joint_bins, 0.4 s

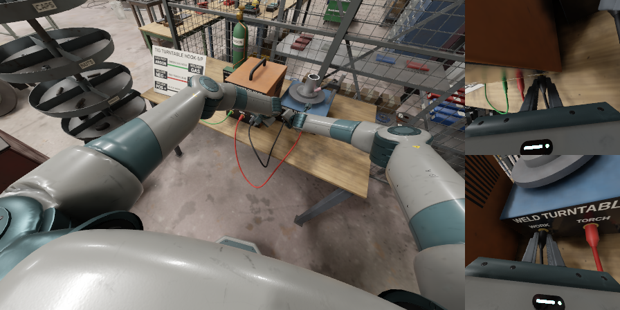R joints 74 18 -109 60 -149 31 117, 897 -124 53, 75 14 -65, -27 -83 -48, 21. L joints 81 -1 -119 51 64 -65 -132, 822 64 59, 46 31 -83, -24 -86 -46, 20. Torso joints 813. Base. Head 14 55. Camera 125 17 707, 55 14 -82, 24 -97 0

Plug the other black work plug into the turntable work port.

127 123 126 114 137 121 121 1 124 122 131 109 132 131 115 1 128 127 128 128 128 128
